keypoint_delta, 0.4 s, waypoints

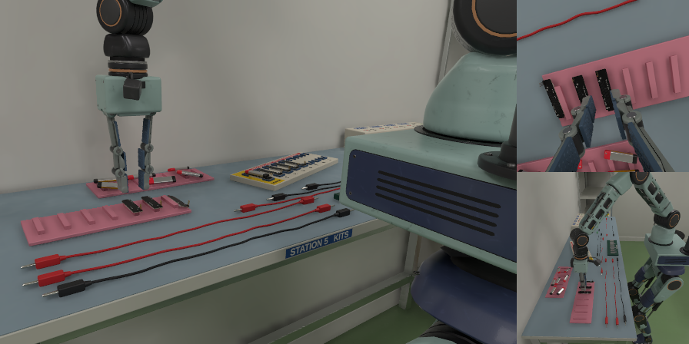R -219 215 687, 0 100 -1, -80 0 -59, 25. Base. Camera 284, 1 27 96, 100 -4 0

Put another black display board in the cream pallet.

R496507496499499499500499499 B500500500
